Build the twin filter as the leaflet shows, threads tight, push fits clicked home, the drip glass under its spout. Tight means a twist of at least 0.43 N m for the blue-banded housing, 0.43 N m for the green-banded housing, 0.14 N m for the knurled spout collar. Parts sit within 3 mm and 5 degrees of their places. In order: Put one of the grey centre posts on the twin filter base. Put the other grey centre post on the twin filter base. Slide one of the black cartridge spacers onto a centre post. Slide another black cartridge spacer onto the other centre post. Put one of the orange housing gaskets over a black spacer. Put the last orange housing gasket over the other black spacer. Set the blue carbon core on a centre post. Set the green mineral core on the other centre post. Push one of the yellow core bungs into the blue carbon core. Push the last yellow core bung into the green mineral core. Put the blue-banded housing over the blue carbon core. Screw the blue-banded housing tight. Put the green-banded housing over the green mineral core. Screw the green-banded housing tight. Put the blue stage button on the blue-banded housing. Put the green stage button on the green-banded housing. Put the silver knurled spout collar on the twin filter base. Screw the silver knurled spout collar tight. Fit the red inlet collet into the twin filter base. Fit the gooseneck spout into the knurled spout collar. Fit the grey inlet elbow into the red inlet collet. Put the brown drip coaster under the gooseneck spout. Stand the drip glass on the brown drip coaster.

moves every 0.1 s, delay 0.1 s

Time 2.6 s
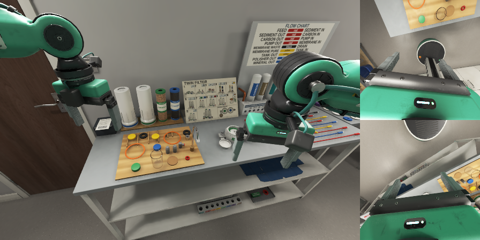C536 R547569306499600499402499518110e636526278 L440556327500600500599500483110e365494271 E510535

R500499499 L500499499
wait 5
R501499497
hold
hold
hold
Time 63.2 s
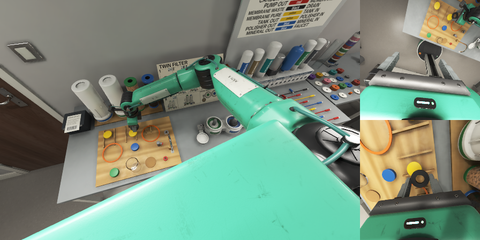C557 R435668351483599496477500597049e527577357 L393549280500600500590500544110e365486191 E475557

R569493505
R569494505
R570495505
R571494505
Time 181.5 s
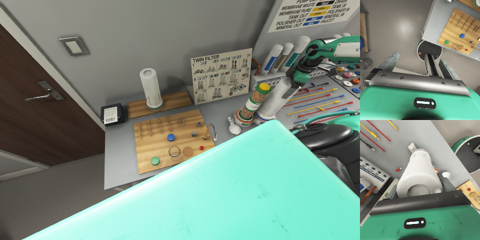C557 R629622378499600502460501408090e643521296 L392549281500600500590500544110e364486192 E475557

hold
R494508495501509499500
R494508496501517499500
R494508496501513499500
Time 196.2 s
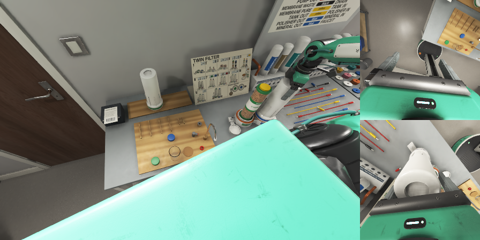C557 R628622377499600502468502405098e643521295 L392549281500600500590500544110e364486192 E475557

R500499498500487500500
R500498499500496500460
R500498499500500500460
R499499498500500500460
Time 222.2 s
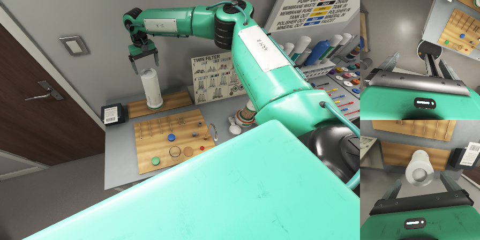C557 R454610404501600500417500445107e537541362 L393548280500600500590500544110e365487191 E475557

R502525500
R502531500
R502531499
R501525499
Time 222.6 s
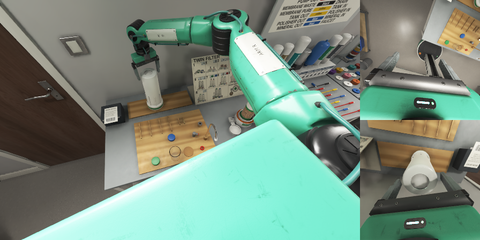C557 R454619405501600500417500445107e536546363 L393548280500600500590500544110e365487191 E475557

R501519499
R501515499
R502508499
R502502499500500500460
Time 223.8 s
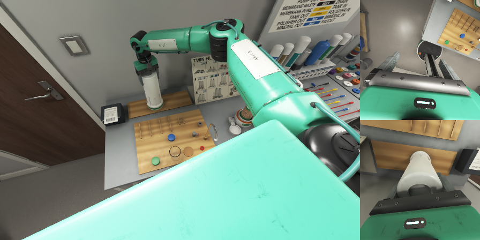C557 R454630404500600500417500445087e536552362 L393548280500600500590500544110e365487191 E475557

R501492500500500500490
R502484499
R506472499
R511462498500501500500
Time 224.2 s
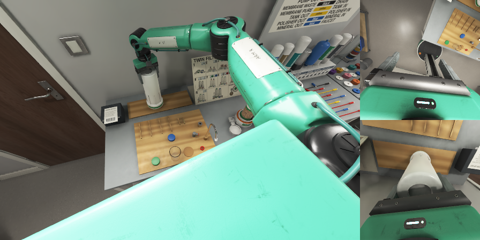C557 R454627404500600500417500445087e536550362 L393548280500600500590500544110e365487191 E475557

R516449498500502500500
R520441498500502500500e519468500
R522437498500502500500e519466499
R522436498500502500500
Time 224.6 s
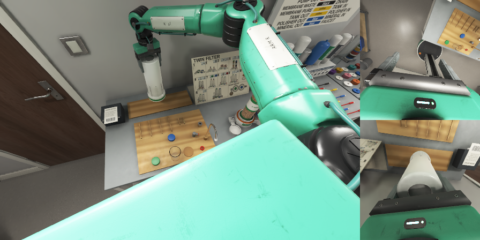C557 R461605404500600500415500447087e543540363 L393548280500600500590500544110e365487191 E475557

R521436498500502500500
R522435499500502501500
R522436498500502501500
R522436498500503500500
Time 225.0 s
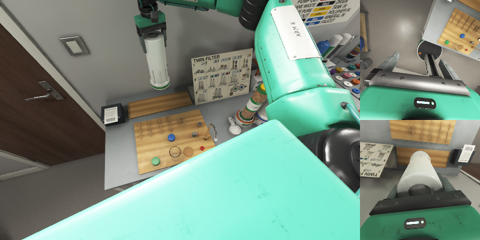C557 R469579404500600500414500449087e553527361 L393549280500600500590500544110e365487191 E475557

R520441498e507475492
R517448498e506476491
R513463498501501500500
R508476499
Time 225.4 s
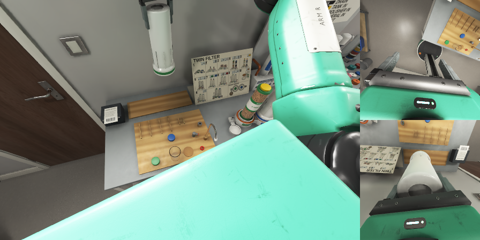C557 R477556404500600500413500451087e558516358 L393548280500600500590500544110e365487191 E475557

R504489499
R502496499
hold
hold
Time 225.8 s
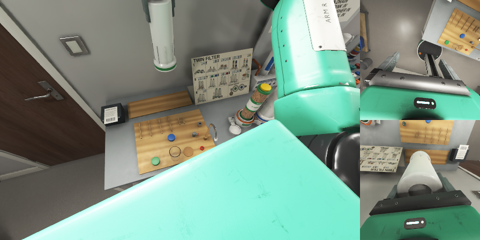C557 R478552404501600500412501452087e559514357 L393549280500600500590500544110e365487191 E475557

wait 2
R501498498
hold
R501498498
hold
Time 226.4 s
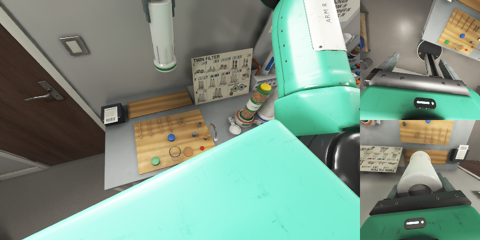C557 R478552404501600500412501452087e559514357 L393549280500600500590500544110e365487191 E475557

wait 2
B500501498
R501498499 B500502490
B499504478
B498505466
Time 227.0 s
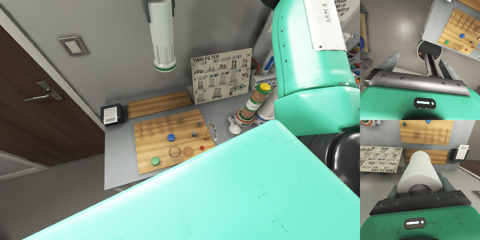C557 R478552403501600500412501452087e559514357 L393549280500600500590500544110e365487191 E475557

B498507455
B498509445
B497511437
B497512430
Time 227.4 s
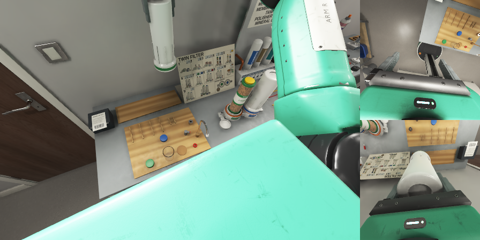C557 R478552403501600500412501452087e559514357 L393548280500600500590500544110e365487191 E475557

B497512425
B497513421
B497513419
B497514419
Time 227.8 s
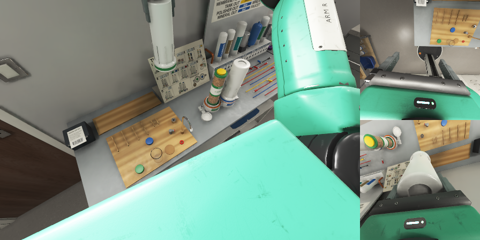C557 R478552403501600500412501452087e559514357 L393549280500600500590500544110e365487191 E475557

B497513421
B497513425
B497511431
B497510437
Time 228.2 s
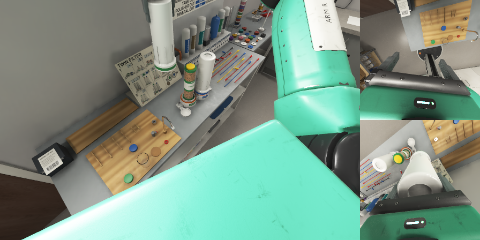C557 R478552403501600500412501452087e559514357 L393549280500600500590500544110e365487191 E475557

B498509446
B499508456
B499506467
B499503478
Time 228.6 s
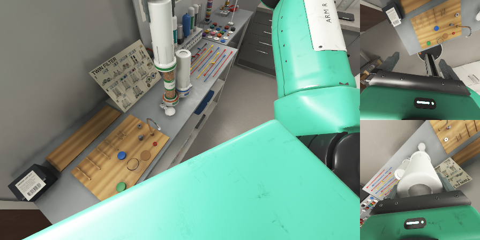C557 R478552404500600500412501452087e558514357 L393548280500600500590500544110e365487191 E475557

hold
hold
hold
hold
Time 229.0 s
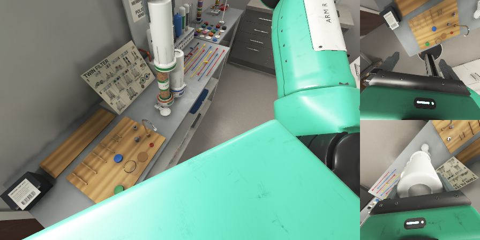C557 R478552403501600500412501452087e559514357 L393548280500600500590500544110e365487191 E475557

R500499499
R500501499
R500503499500501501500
R501504499
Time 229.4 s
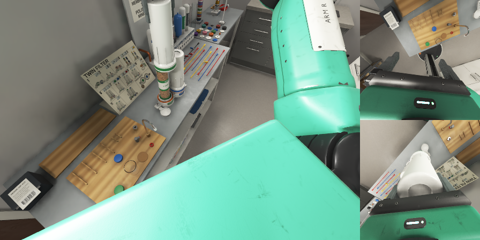C557 R478553404501600500412501452087e558514357 L393549280500600500590500544110e365487191 E475557

R501503500
hold
R500500499
hold
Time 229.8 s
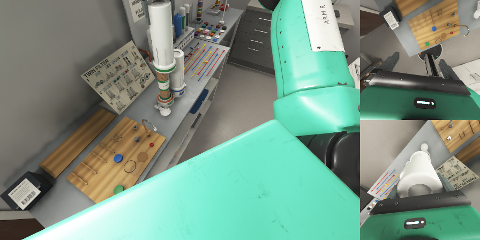C557 R477555404500600500412500453087e559515358 L393549280500600500590500544110e365487191 E475557

hold
hold
hold
hold
R502498499
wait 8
R499499503
R495500508
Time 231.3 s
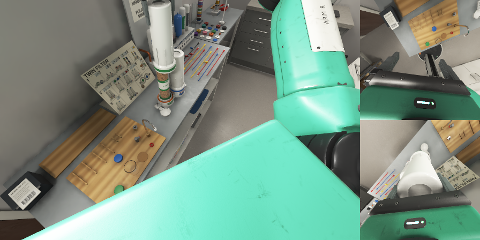C557 R478555404500600500412500453087e559515358 L393549280500600500590500544110e365487191 E475557

R490502515
R486503519500500499500
R488503517
R492503511
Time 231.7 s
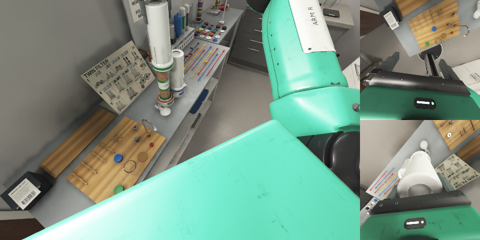C557 R474556409500600500412500453087e551517358 L393548280500600500590500544110e365487191 E475557

R498506504
R501514500
R503529499
R502543499
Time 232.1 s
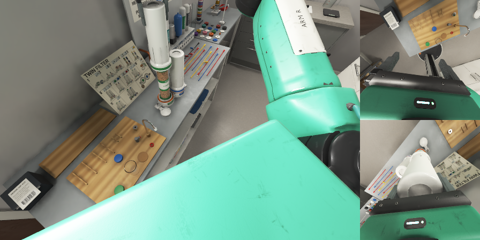C557 R471560413501600500412501453087e547519359 L393549280500600500590500544110e365487191 E475557

R501555499
R501560499e503525506
R501557499
R502549498
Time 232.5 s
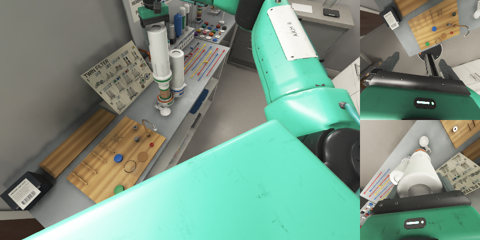C557 R471582413501600500412501453087e550528361 L393549280500600500590500544110e365487191 E475557

R502537498
R502526498
R501517498
R501512498
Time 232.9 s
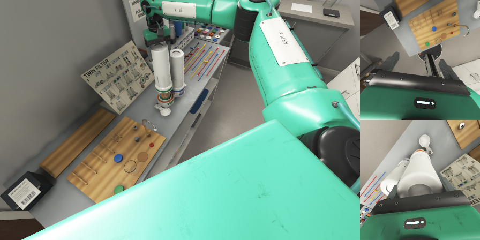C557 R471600413500600500412500453087e551536363 L393549280500600500590500544110e365487191 E475557

R501505499
R501500499
hold
hold
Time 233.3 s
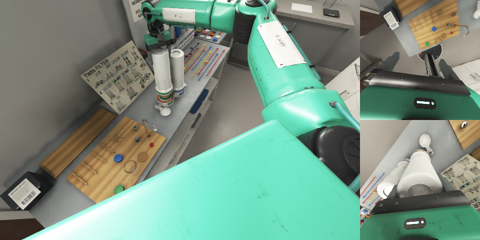C557 R471604413501600500412501453087e551538363 L393549280500600500590500544110e365487191 E475557

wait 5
R501504499
R501511499
R501521500
R501527501
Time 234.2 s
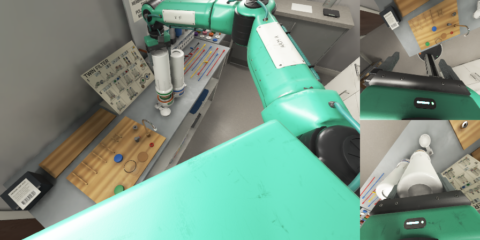C557 R471606414501600500412501453087e550539363 L393549280500600500590500544110e365487191 E475557

R502524500
R502516500
R501508499
R501505498
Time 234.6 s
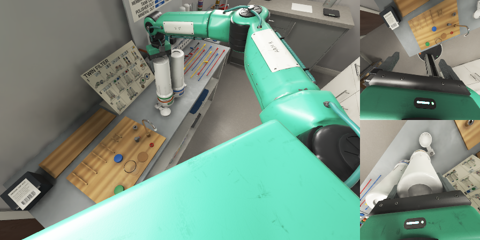C557 R471616414501600500412500453087e550545363 L393549280500600500590500544110e365487191 E475557

R501503498
R501504499
R501504500
R501504499
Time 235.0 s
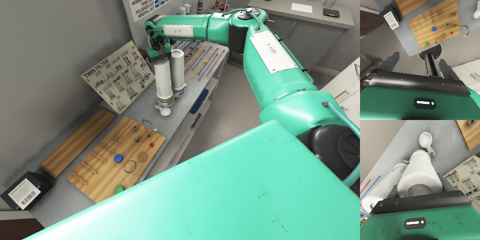C557 R471619414501600500412500453087e549546364 L393549280500600500590500544110e365487191 E475557

hold
R500501498501499499500
hold
hold
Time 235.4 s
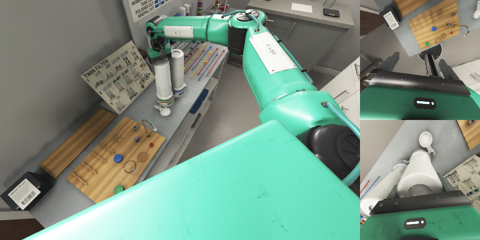C557 R471620414500600500412500453087e549547364 L393548280500600500590500544110e365487191 E475557

R501501498501511499500
R501502499501523500500
R501502499501537500500e496498500
R501502499501548500500
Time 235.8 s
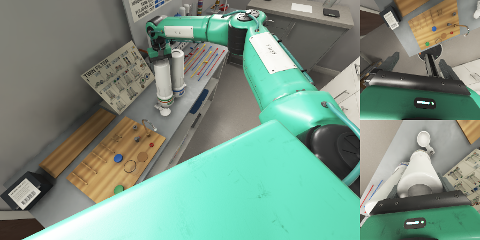C557 R471620415500600499406499467087e549547364 L393549280500600500590500544110e365487191 E475557

R500502499501554499500
R500502499501554499500
R500502499501554499500
R500502499501554499500e495497499
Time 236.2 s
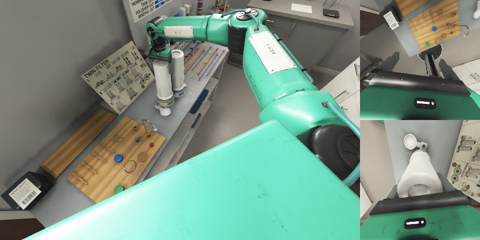C557 R471620415499600499407499538087e549546364 L393549280500600500590500544110e365487191 E475557

R501502499501554499500
R501502499501554498500
R501502499501555498500
R501502499501555498500e491497500
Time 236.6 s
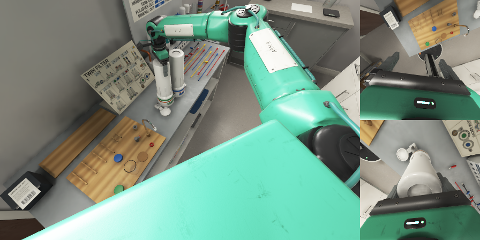C557 R471620415499600500461500592087e549544364 L393548280500600500590500544110e365487191 E475557

R501502499500554498500
R501502499500554498500
R501502499500554498500
R501502499500555498500e491497499
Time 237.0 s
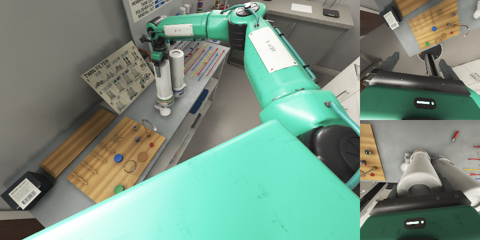C557 R471620415498600500537500593087e548543364 L393549280500600500590500544110e365487192 E475557

R501502499500554498500
R501502499499554498500
R501502499499554498500
R502502499499554498500e490497499
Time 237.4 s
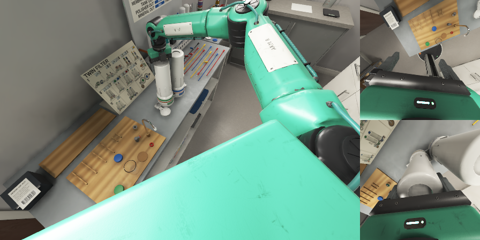C557 R471620415499600501592501539087e547540364 L393548280500600500590500544110e365487192 E475557

R502503498499554499500
R502503498499554499500
R501502498499554499500
R501502498499555499500e490496499
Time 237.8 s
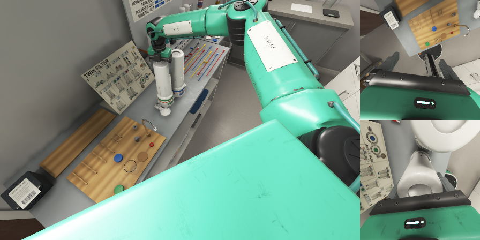C557 R471620415499600501593501463087e546538364 L393548280500600500590500544110e365487192 E475557

R501502498499554499500
R501503498499554499500
R501503498499555500500
R501503498499553500500
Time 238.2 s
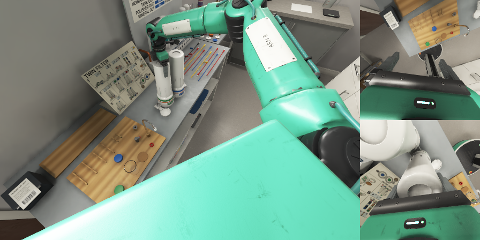C557 R471621415500600501540501408087e544536363 L393549280500600500590500544110e365487192 E475557

R501502498499543500500
R501502498499532500500
R501502498499518500500
hold
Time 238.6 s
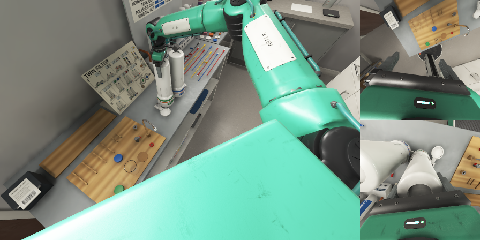C557 R472621415500600500478500402087e543534363 L393549280500600500590500544110e365487192 E475557

hold
R501500498
R501500498499500500510
R501499499
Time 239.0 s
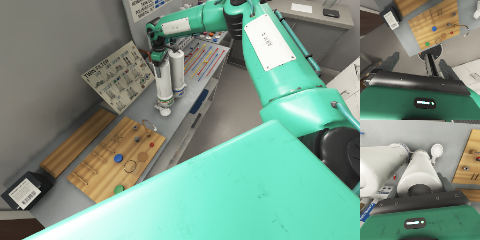C557 R472621415500600500472500404087e543534362 L393549280500600500590500544110e365487191 E475557

hold
hold
R501499498500498500500
R501499499500488500500e496501499
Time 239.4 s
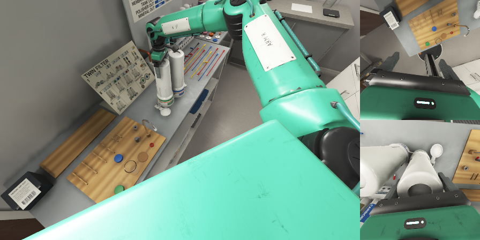C557 R472621415500600500473500404097e543534362 L393549280500600500590500544110e365487191 E475557

R501499499500476501500
R501499499500461501500
R501499499500450500500
R501499499500445500500
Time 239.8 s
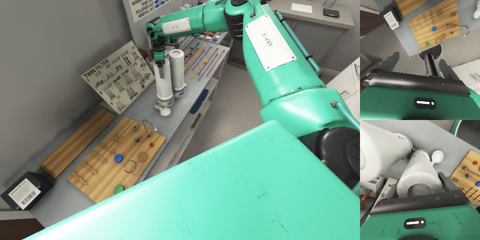C557 R471621415500600500505500400097e544534362 L393549280500600500590500544110e365487191 E475557

R502499499500443500500
R502499499499443500500
R501499499499443500500
R501500499500443501500
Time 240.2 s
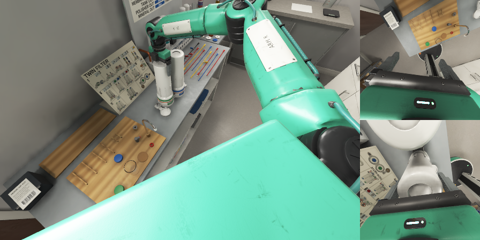C557 R471621415500600499583499444097e545537363 L393549280500600500590500544110e365487191 E475557

R501499500500443501500e499507501
R501499499500443500500
R501499499500443500500
R501499499499443500500
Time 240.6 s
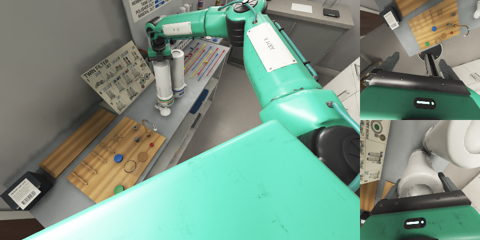C557 R471621415500600500597500523097e546540363 L393549280500600500590500544110e365487191 E475557

R502499499499443500500
R501499499499443501500
R502499499500443501500e498503501
R501499499500442501500
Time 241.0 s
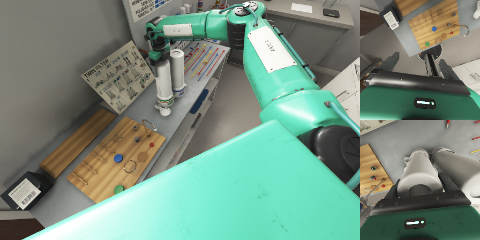C557 R471621415500600500549500587097e547542364 L393549280500600500590500544110e365487191 E475557

R501499499500442500500
R501500499499443500500
R501499499499443500500
R501499499500443500500
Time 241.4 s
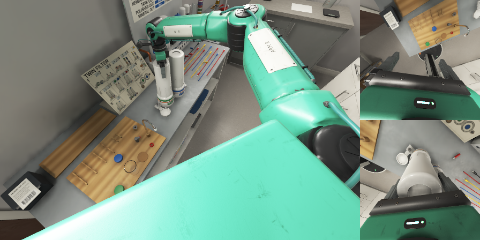C557 R471621415500600500468500595097e548544364 L393549280500600500590500544110e365487191 E475557

R501499499500443500500
R501499499499443500500
R501499499499445500500
R501499499500454501500e498501500
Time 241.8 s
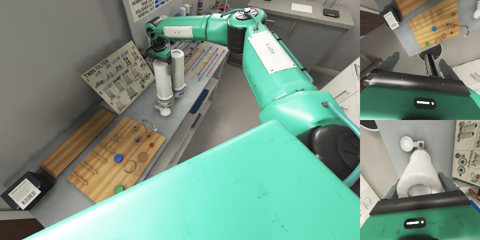C557 R471621415500600500413500550097e548546364 L393549280500600500590500544110e365487191 E475557

R501499499500467500500
R502498499500482500500
R501499499500494500460
R501500499500499500460
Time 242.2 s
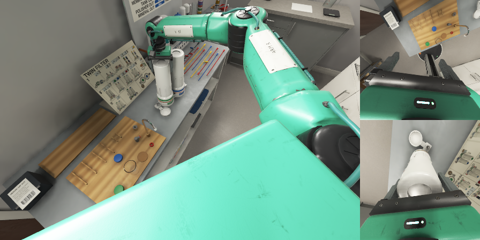C557 R472620415500600500400500501097e549545364 L393548280500600500590500544110e365486191 E475557

R501500499500500500460
R501500499500500500490
R501500499500502500490
R501502499500511500490
R501504499500522500500
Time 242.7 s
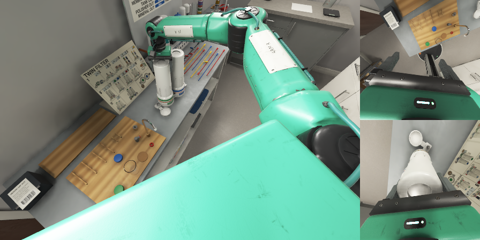C557 R471620415500600500400500501090e549545364 L393548280500600500590500544110e365486191 E475557

R501504499500535500500
R501504499500546500500
R501505499501551500500
R501505499501552500500
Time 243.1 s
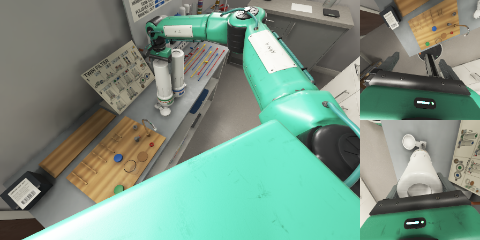C557 R471620415500600500407500537090e548545364 L393548280500600500590500544110e365486192 E475557

R501505499501552500500
R501505499501552500500e495497500
R501506499501552499500
R501506499501553499500
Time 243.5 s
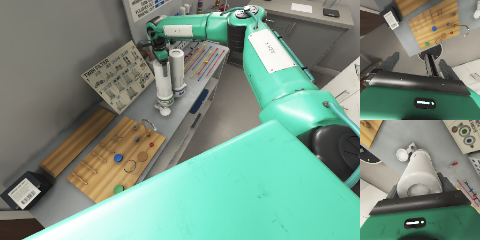C557 R471620415500600499457500590090e548544364 L393548280500600500590500544110e365486192 E475557

R501506499501552499500
R501506499501552499500
R501507499501553499500
R501507499501552498500
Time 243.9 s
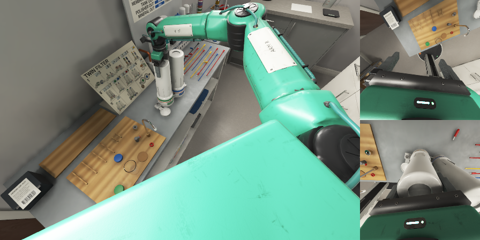C557 R471621415499600499539501592090e547543364 L393548280500600500590500544110e365487192 E475557

R501507499501552498500e493498499
R501507499501552498500e491498500
R501508500500552498500e491498499
R501508500500552498500
